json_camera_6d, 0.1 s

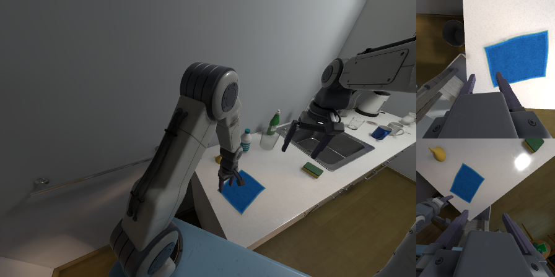R 308 43 470, 0 77 64, 94 22 -27, 80. L 85 233 667, 0 77 64, 85 -34 41, 48. Camera 729, 0 -77 -64
{"right": {"position": [0.308, 0.043, 0.470], "rotation": [0.351, -0.601, 0.718, 0.936, 0.224, -0.270], "gripper": 0.080}, "left": {"position": [0.085, 0.233, 0.667], "rotation": [-0.534, -0.544, 0.647, 0.846, -0.340, 0.412], "gripper": 0.048}}

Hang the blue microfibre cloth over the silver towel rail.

{"right": {"position": [0.308, 0.043, 0.470], "rotation": [0.351, -0.600, 0.719, 0.936, 0.225, -0.270], "gripper": 0.080}, "left": {"position": [0.122, 0.271, 0.704], "rotation": [-0.619, -0.505, 0.601, 0.785, -0.395, 0.477], "gripper": 0.048}}
